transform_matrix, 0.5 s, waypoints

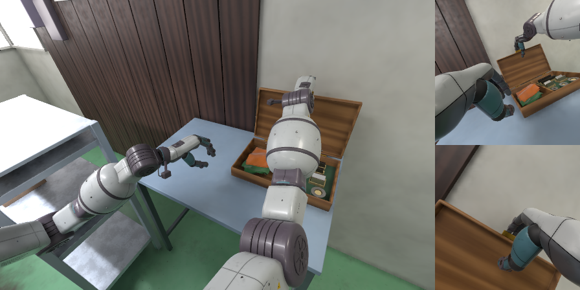R 1158 -173 1151, 66 0 -75, 75 -1 66, 65, tips 21 15 153, 29 100 155, 6 101 154. L 758 74 1027, 50 -32 -81, -83 10 -55, 27, tips 21 -34 153, 30 -81 154, 6 -82 154. Base. Camera 289 -304 1554, 65 45 -61, 52 -85 -8
right matrix: 0.002 0.748 0.663 1.158 1.000 -0.006 0.004 -0.173 0.007 0.663 -0.748 1.151; gripper: 0.065; thumb: 0.021 0.015 0.153; index: 0.029 0.100 0.155; middle: 0.006 0.101 0.154
left matrix: -0.258 -0.827 0.499 0.758 -0.943 0.102 -0.318 0.074 0.212 -0.553 -0.806 1.027; gripper: 0.027; thumb: 0.021 -0.034 0.153; index: 0.030 -0.081 0.154; middle: 0.006 -0.082 0.154
base: 0.000 0.000 0.000

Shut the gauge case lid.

right matrix: 0.003 0.795 0.607 1.143 1.000 -0.004 0.000 -0.173 0.003 0.607 -0.795 1.154; gripper: 0.047; thumb: 0.022 0.029 0.153; index: 0.030 0.100 0.155; middle: 0.006 0.093 0.154
